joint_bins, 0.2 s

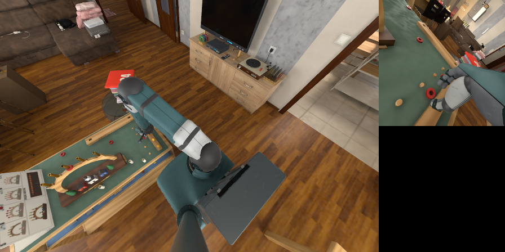R joints -14 62 112 -31 0, 544 136 830, 0 0 -100, 97 24 0, 39, tips 15 20 124, 24 73 126, 6 74 126. Torso joints 777. Base. Camera -9 131 1711, 38 -31 -87, -63 -77 0

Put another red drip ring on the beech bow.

128 141 115 128 128 103 128 128 128 128 128 128 128 128 128 128 128 128 128
